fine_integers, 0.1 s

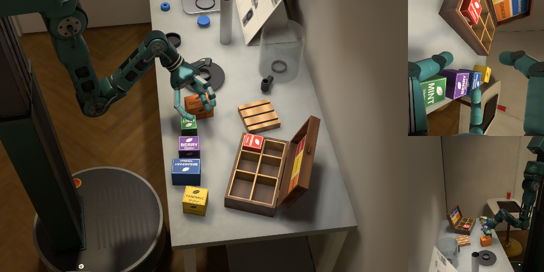R 427 -86 941, 36 -81 -47, -42 -59 69, 76, tips 0 -46 152, 40 23 153, -40 23 152. Base. Camera 234 -1182 2253, 11 60 -79, 98 -19 -1
42700,-8603,94106,21157,-2694,6570,7640,0,-4646,15238,4042,2334,15272,-4015,2318,15232,0,0,0

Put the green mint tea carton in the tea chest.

40813,-7522,93339,21361,-6650,5861,7622,0,-4668,15240,4074,2337,15275,-4021,2320,15254,-15,0,-6
